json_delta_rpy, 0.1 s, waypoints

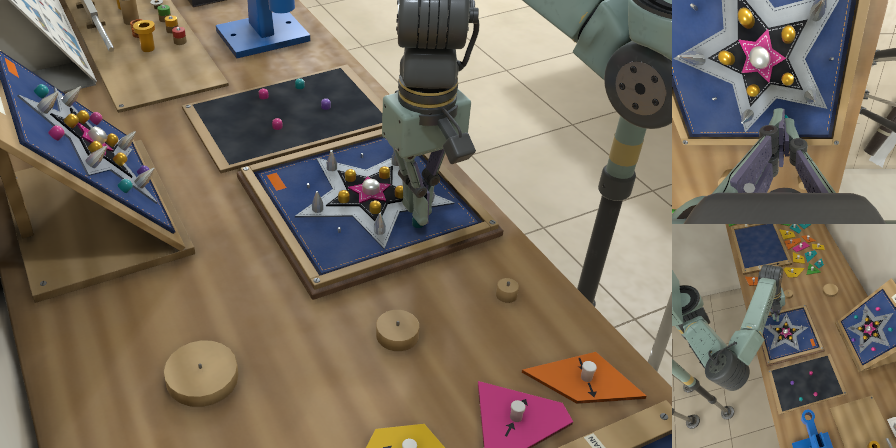R 554 -25 42, 0 0 -100, -100 3 0, 0. Base. Camera 979 637 681, -32 -69 -65, -90 44 -2

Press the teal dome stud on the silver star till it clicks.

{"arm": {"position": {"x": 4.2, "y": -0.3, "z": -12.9}, "rotation": {"roll": 0.2, "pitch": -0.1, "yaw": 0.0}}, "base": {"forward": -0.4, "left": -0.4, "turn_left": 0.0}}
